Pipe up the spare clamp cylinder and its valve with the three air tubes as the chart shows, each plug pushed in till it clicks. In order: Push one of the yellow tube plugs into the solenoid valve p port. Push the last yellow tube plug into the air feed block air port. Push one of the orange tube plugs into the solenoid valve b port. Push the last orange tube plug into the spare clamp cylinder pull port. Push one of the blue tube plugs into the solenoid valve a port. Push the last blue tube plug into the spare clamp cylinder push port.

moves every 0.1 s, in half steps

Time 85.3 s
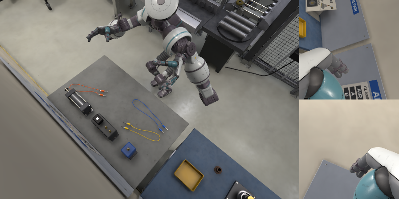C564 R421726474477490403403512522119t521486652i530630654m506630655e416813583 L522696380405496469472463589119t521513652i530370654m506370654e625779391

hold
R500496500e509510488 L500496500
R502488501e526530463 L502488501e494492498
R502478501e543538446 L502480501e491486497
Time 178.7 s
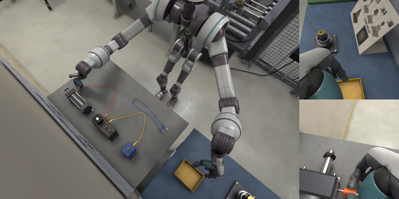C564 R373809416498584447439542568000t523543633i528569635m509556578e449777522 L579742260446584489424458550049t521490653i521394655m509445593e642750358

R488506487
R486506486t505521490
R486506486
R485506484
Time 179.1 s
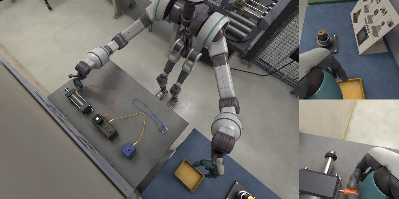C564 R372809415498584447439542568000t521543632i528569635m509556578e449776520 L579742260446584489424458550049t521490653i521394655m509445593e642750358

R485506484
R485506484
R485508484
R485508484
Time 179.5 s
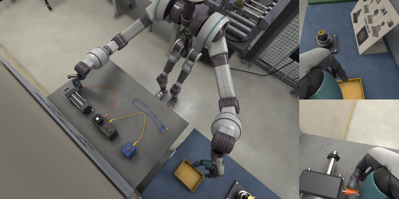C564 R371809414498584446439542568000t519543632i528569636m509556578e449776519 L579742260446584489424458550049t521490653i521394655m509445593e642750358

R486508486
R488508487
R488508487
hold
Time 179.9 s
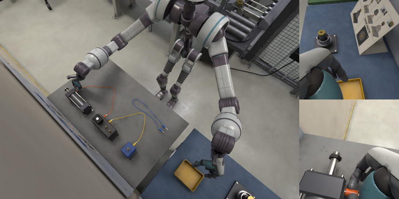C564 R370809413498584447440542568000t519543632i528569636m509556578e449775518 L579742260446584489424458550049t521490653i521394655m509445593e642750358

hold
hold
R497504497t507518491i503482488e495494502
R500502500t505513495i502487493
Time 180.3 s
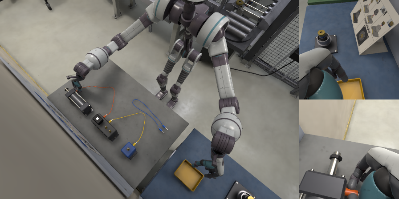C564 R370809413498584446439542568000t519543632i528569636m509556578e448775518 L579742260446584489424458550049t521490653i521394655m509445593e642750358

R500502500t501504498i500495498
Rt499500500i499500500
Rt499499500i500501500
hold
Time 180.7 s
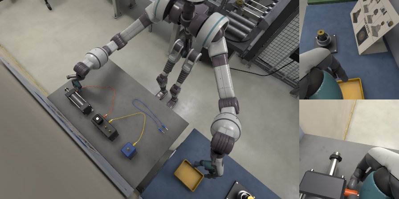C564 R370808413498585447439542568001t519541632i527570636m509556578e448775519 L578743260447584489424458550049t521490653i521394655m509445593e642750358

Rt500499500i500501500
Rt500497500i500503500
Rt502492501i499509499m500499504
Rt505490501i499512499m500498509
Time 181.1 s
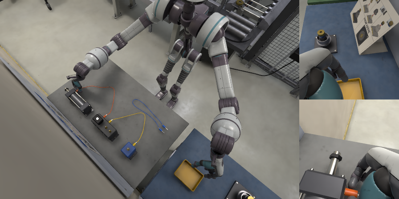C564 R370809413498585447439542568010t520536633i527576635m509555581e448775519 L578743260447584489424458550049t521490653i521394655m509445593e642750358

Rt505494501i499508500m500498509
R504496501t503500500i499502500m500500508
R519476507t501503500m500500506
R539458510502498501500t500503500
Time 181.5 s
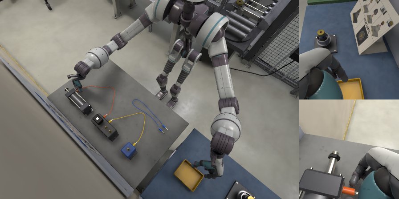C564 R373806414498585447439541568013t524534633i526581635m509554591e448775520 L578743260447584489424458550049t521490653i521394655m509445593e642750358

R564452500503490503500m500500502
R586460487502482505500
R597470474502476505500e507512515
R599476468504474506500t500498500i499503500e507510511
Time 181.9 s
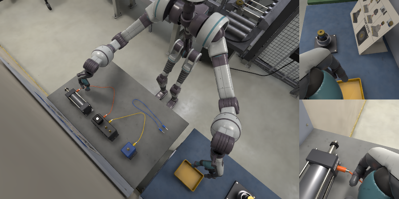C564 R391797411501585448429537560012t524535633i526581635m509554592e450777524 L578743260447584489424458550049t521490653i521394655m509445593e642750358

R600482466504472506500t500494500i499506500e509510503
R601482463502472507500t500490502i499509500e511512498
R599484462502474507500t500489502i498510502e511510493
R599488462502474507500t497490508i498510507e510510489
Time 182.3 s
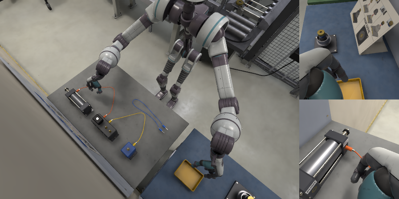C564 R412794403505587450417531545029t524524635i524592637m509554592e452780523 L578743260447584489424458550049t521490653i521394655m509445593e642750358

R599488462500472506500t496490512i497509512e511510487
R599492462500472504500t498492514i497510516e512512485
R597492461500474506500t503491511i499507511e513510481
R597492461500474506500t503494506i500505505e514508480
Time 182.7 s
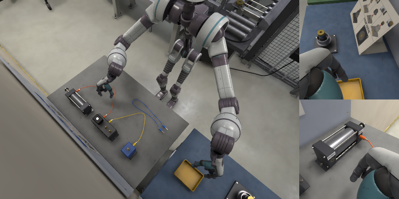C564 R434791395510587452408526528047t522512652i521605654m509554592e454782520 L578743260447584489424458550049t521490653i521394655m509445593e642750358

R599496462500474506500e514510480
R599498462498474506500t501499501e515510478
R597500461498474506500e515512476
R597498461497474508500t498500500e516510474
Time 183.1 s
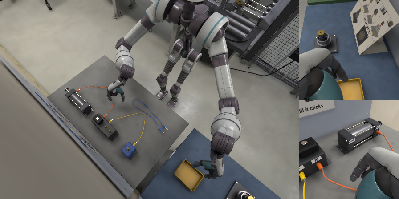C564 R455791387515587454403521509050t524510654i521606654m509554592e458784515 L578743260447584489424458550049t521490653i521394655m509445593e642750358

R597502463497474508500e518510475
R597502461498474506500e519510471
R599504462496474505500e519510471
R599506462495474507500e521510472
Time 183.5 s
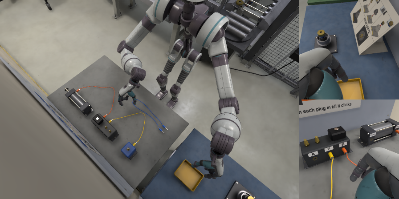C564 R477791379519587455402516490049t522510653i521606654m509554592e462786508 L578743260447584489424458550049t521490653i521394655m509445593e642750358

R597508463495474507500e521510472
R597508463496474505500e522508470
R597512463496474505500e524510470
R597512461494474504500e526508469
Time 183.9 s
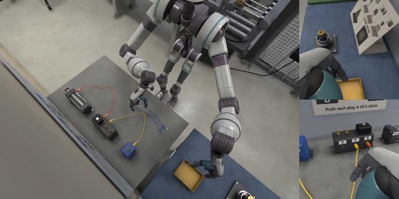C564 R498793371523587456405510471049t522510653i521606654m509554592e467787501 L578743260447584489424458550049t521490653i521394655m509445593e642749358

R597514463494474504500e526508471
R597514463494474504500e526508469
R595516463494474504500e526508469
R594518460492474504500e526508469
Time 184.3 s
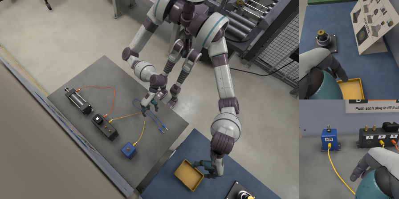C564 R520796363528586458412505453049t522510653i521606654m509554592e473789494 L578743260447584489424458550049t521490653i521394655m509445593e642750358

R591522461492474504500e527506472
R586526463492476504500e527506474
R570530466495482502500e527506478
R549532471496488500500e525508484
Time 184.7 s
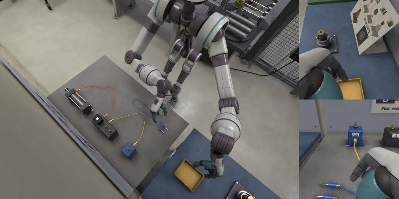C564 R537802356532586459420501440049t522510653i521606654m509554592e479790487 L578743260447584489424458550049t521490653i521394655m509445593e642750358

R526520482e514506492
Re504502500
hold
hold
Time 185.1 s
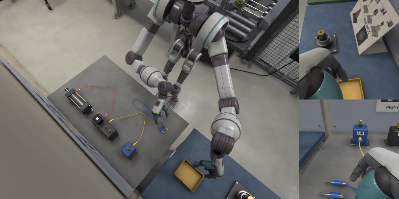C564 R539804354532585459421500438049t522510653i521606654m509554592e480791486 L578742260447584489424458550049t521490653i521394655m509445593e642749358

hold
hold
Re511510504
R500500500e534526511
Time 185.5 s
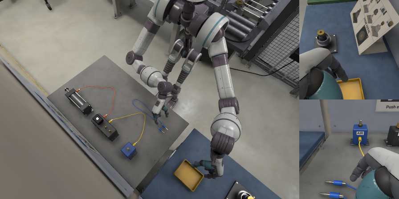C564 R539804354533585459421500438049t522510653i521606654m509554592e481791487 L578743260447584489424458550049t521490653i521394655m509445593e642749358

Re551538517
Re558538517
Re560538518
Re562534517
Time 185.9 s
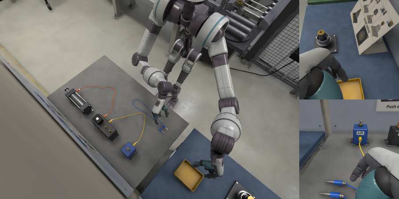C564 R539804354533585459421501438049t522510653i521606654m509554592e493799490 L578743260447584489424458550049t521490653i521394655m509445593e642750358

Re545524512
hold
hold
hold
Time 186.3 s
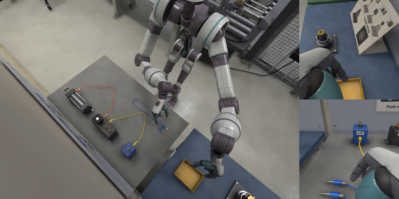C564 R539804354533585459421501438049t522510653i521606654m509554592e498802492 L578743260447584489424458550049t521490653i521394655m509445593e642750358

R519510490499496502500
R537518480499494502500
R541526477500494500500
R533530480500494500500
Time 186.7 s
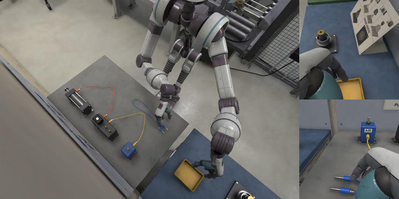C564 R546808350534585460424500435049t522510653i521606654m509554592e502803489 L578743260447584489424458550049t521490653i521394655m509445593e642750358

R520532486
R510524491
R498514489
R487504484e488492491
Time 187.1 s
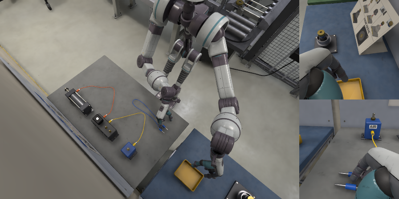C564 R547812348535585460424500434051t522509653i521606654m509554592e504803488 L578742260447584489424458550049t521490653i521394655m509445593e642750358

R482504480
R478504479
R480504480t498502500
R481502482i500496497
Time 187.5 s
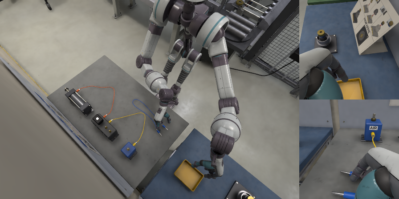C564 R543812344535585461424501435051t523508653i521606654m509554592e502801486 L578743260447584489424458550049t521490653i521394655m509445593e642750358

R490498492t499505498i501493491
R497494501t499508492i502491486
Rt502511485i503491485
Rt502510482i502491490
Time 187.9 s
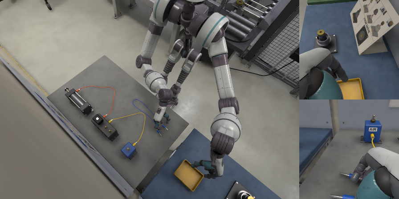C564 R542811343534585460424500435033t524520642i524593637m509554592e502801485 L578743260447584489424458550049t521490653i521394655m509445593e642750358

R502500501t501508488i501491496
Rt500508494i501490499
Rt500509499i501495500
Rt500508500i500496500
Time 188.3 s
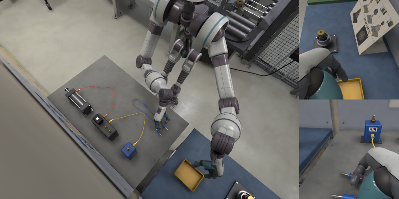C564 R543811343534585460424500435018t524531633i526583635m509554592e502801485 L578743260447584489424458550049t521490653i521394655m509445593e642750358

Ri500498500
R500502500t500501500
R500516500t500501500
R500532500t500498500i500499500
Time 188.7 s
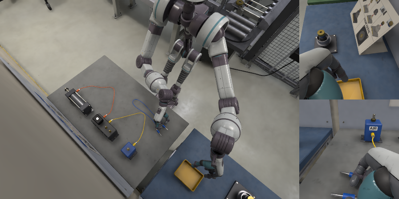C564 R543814343534585460424500435013t524534634i526581635m509554592e502801486 L578743260447584489424458550049t521490653i521394655m509445593e642750358

R500538500t501502499i501496499m500500499e498504510
R498532499t500501500i500499500m500500501
R498520499t500502499i500499499m500500501
Rt498500501i500499501
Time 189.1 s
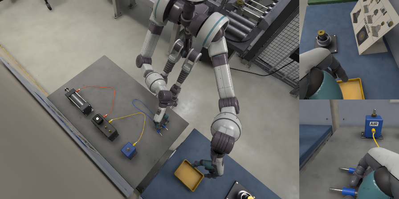C564 R543817344534585460424500434011t526535632i526579634m509554593e502801487 L578742260447584489424458550049t521490653i521394655m509445593e642749358

Rt498503501i500496501
Rt498504501
Ri500496501
Ri501496501
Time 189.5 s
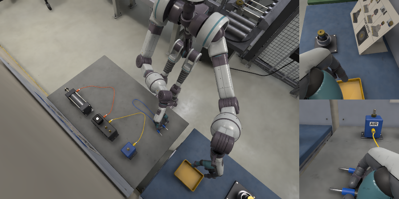C564 R542817343534585460424500435006t527538632i527575635m509554593e502802487 L578743260447584489424458550049t521490653i521394655m509445593e642750358

Rt498503501i501496501
Ri500495501
Rt497503501i500495500
Rt498499501i499500500
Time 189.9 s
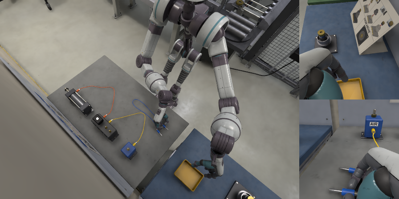C564 R543817344534585460424500434002t526540633i527570636m509554593e502802487 L578742260447584489424458550049t521490653i521394655m509445593e642750358

Rt498503499i501497498m500500499
Rt498506498i501494497m500499496
Rt499509497i502492496
Rm500500496
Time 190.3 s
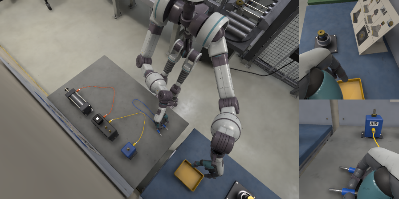C564 R543818344534585460424500434000t527541632i528569634m509553589e502802487 L578742260447584489424458550049t521490653i521394655m509445593e642750358

Ri501493497m500500496
Rm500500496
Rm500500496
hold
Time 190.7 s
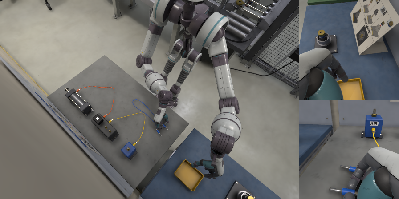C564 R543818344534585460424500434000t527541632i528568634m509554584e502802487 L578742260447584489424458550049t521490653i521394655m509445593e642750358

Rm500500496
hold
R496510499m500501497
R496496499
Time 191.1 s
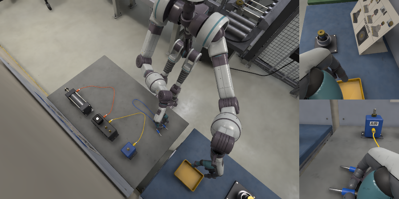C564 R543818344534585460424500434000t527541632i527569634m509554581e502802487 L578743260447584489424458550049t521490653i521394655m509445593e642750358

R491476501500502500500
R482450504500512500500m500501498
R471434509500524500500t500505498i501495498e510496484
R464440512498532499500i501496498e516498487
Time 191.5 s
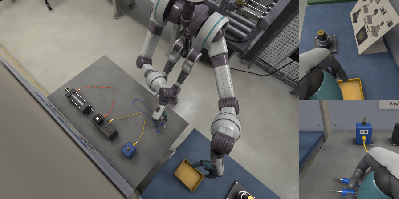C564 R537807345530585456417500444001t525541633i527569635m509555579e503801485 L578742260447584489424458550049t521490653i521394655m509445593e642749358

R453454512498536499500i501495498e519500490
R446466512500538500500t500506498i501494497e519500490
R441472515500538500500t500507497e511498487
R439478516500538500500t501508497i501493496e485488484
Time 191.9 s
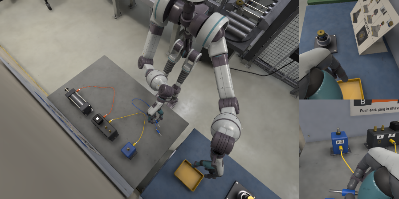C564 R525800347518584449405500468001t525541633i527569635m509555578e506801484 L578743260447584489424458550049t521490653i521394655m509445593e642749358

R437484515499540502500e476484483
R433486514499540502500t501509497i501492497e489488483
R435492514502538501500e505494487
R435496514502538501500e499492485
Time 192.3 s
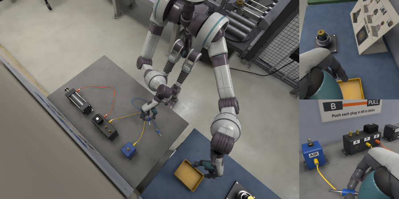C564 R510797350502584446400500496000t525541633i527569636m509555578e503799481 L578743260447584489424458550049t521490653i521394655m509445593e642750358

R435496514499540502500e475480480
R432500516499540502500e477480481
R431498513500540500500e494486481
R434502512500538500500e495486479
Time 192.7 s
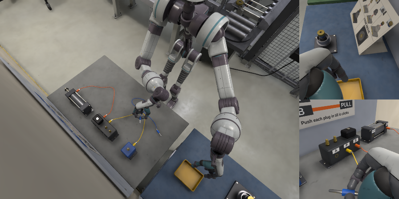C564 R496797353487583446403500524000t525541633i527569636m509555578e500796478 L578743260447584489424458550049t521490653i521394655m509445593e642749358

R435504510500538500500e485480477
R433506507500538500500e480476473
R432508505499538502500e472470471
R433514503499538502500e473468469
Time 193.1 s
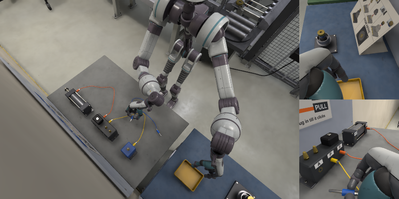C564 R480798355472583452414500550000t525541633i527569636m509555578e496791473 L578743260447584489424458550049t521490653i521394655m509445593e642750358

R434514501500538500500e501478468
R437522498500538500500e528488465
R443532492500536500500e530488464
R452536486502524501500e500478470
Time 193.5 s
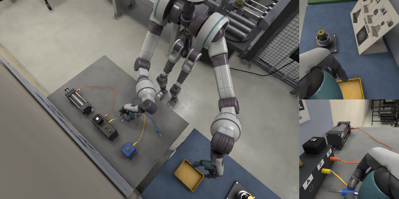C564 R467804354460583461430500571000t525541633i527569636m509555578e498787466 L578743260447584489424458550049t521490653i521394655m509445593e642750358

R461536484501512503500e473472480
R476524489e476480491
R492510497
Rt502509496
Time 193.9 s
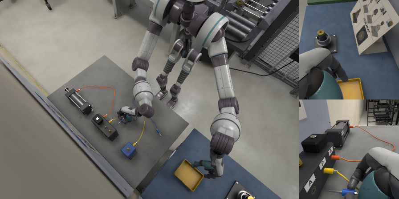C564 R462808352458583462432499574000t525541633i527569636m509555578e495783463 L578743260447584489424458550049t521490653i521394655m509445593e642749358

Rt502507497i501495497
Rt501504498i501497498
Rm500500501
hold
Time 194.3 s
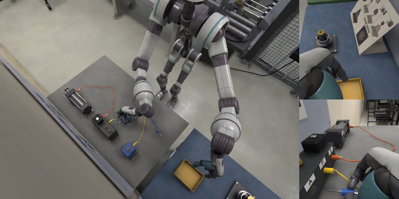C564 R463808352458583462432499573001t526541633i528569636m509555579e495784463 L578743260447584489424458550049t521490653i521394655m509445593e642750358

R498502495499500497500
R492502486499502497500e492486486
R486502480e486476480
R482502479501502498500t501505498i500496498e486474480
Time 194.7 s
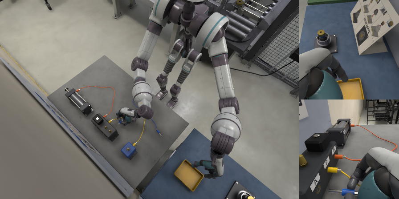C564 R461808349459583462433500574001t526541633i528569636m509556579e493781461 L578743260447584489424458550049t521490653i521394655m509445593e642750358

R482502479501502498500e488476481
R484500481i501495498e487476483
R483498483i501496498e484476486
R483498483i501495498e486476486
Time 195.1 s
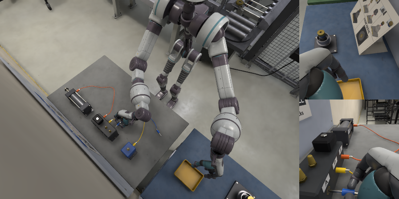C564 R457808345458583463434500575001t526541633i528569636m509556579e491775457 L578743260447584489424458550049t521490653i521394655m509445593e642749358

R486500486i500496498e489484490
Re495492496
hold
hold
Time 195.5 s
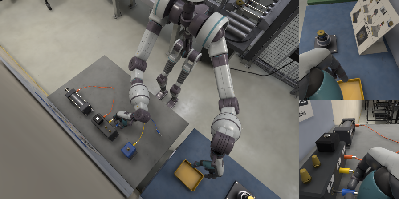C564 R456808343459583463433500575001t526541633i527569636m509556579e489773455 L578743260447584489424458550049t521490653i521394655m509445593e642749358

hold
hold
R497500497503500497500t501506498i501495498m500500501
R496500494504500495500t501509496i501492496e489482490
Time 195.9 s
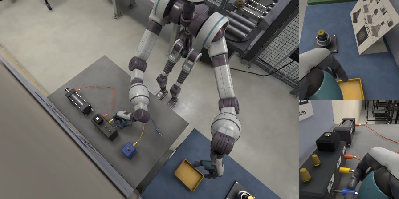C564 R456808343460584464433500575001t525541633i527569636m509555580e489773455 L578743260447584489424458550049t521490653i521394655m509445593e642750358

R494500493505500493500t502512495i502490495e486476486
R491502495507500494500t502514494i502488494m500500499e488476485
R492500493507500494500t503516492i503486492e491476484
R490502492507500494500t503517491i503484491e491474484
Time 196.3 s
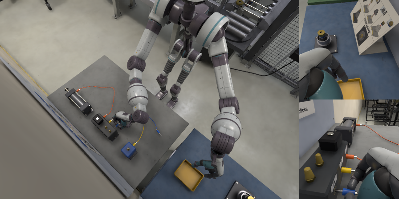C564 R455808343463587467433500575000t525542633i527569635m509556579e487768452 L579742260447584489424458550049t521490653i521394655m509445593e642749358

R492502493507500492500t504519490i504483490e491474484
R492500493507500492500t504521489i504481488e491474484
R492502493507500492500e494476483
R490502492507500494500e494476483
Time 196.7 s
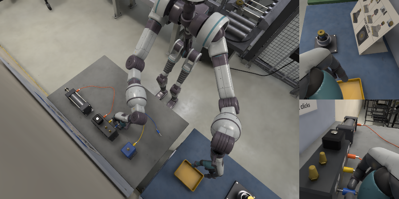C564 R455808342467590471433499574000t525542633i527568635m509555579e485763450 L578743260447584489424458550049t521490653i521394655m509445593e642750358

R488502491e493476485
R486504491e493478489
R486504491e494480487
R485504488e494480487
